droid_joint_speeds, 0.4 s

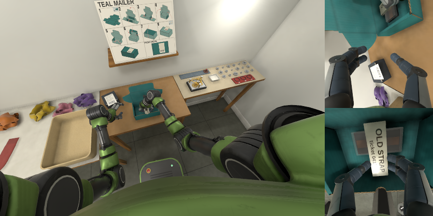R joints -21 20 78 37 -80 103, 577 32 46, 12 1 -99, 7 -100 0, 36, tips 0 -26 145, 12 26 146, -12 27 146. L joints 10 0 114 10 -104 -33, 566 215 147, 71 -38 -59, -53 25 -81, 54, tips 0 36 145, 12 -35 147, -12 -35 147. Torso joints 661. Base. Camera 101 -12 851, 51 -10 -86, -19 -98 0

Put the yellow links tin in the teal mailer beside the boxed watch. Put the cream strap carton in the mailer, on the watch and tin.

[0.00, 0.00, 0.02, 0.00, -0.01, 0.01, 0.67, 0.000, -0.020, 0.003, 0.000, 0.018, 0.003, 0.000, 0.016, 0.002, 0.10, -0.05, -0.01, 0.38, 0.01, 0.47, 0.65, 0.000, -0.006, -0.001, 0.000, 0.009, -0.003, 0.000, 0.007, -0.001, 0.000, 0.000, 0.000, 0.000]
